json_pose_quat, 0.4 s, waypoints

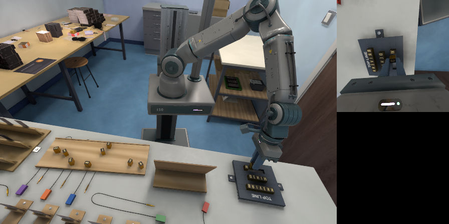R 495 285 857, 17 -4 -99, -97 20 -17, 16. Base. Camera 793 -91 1381, -74 8 -66, 6 100 6
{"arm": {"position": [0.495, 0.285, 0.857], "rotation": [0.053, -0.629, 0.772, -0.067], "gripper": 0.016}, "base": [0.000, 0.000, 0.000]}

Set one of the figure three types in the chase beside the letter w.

{"arm": {"position": [0.491, 0.284, 0.844], "gripper": 0.000}}
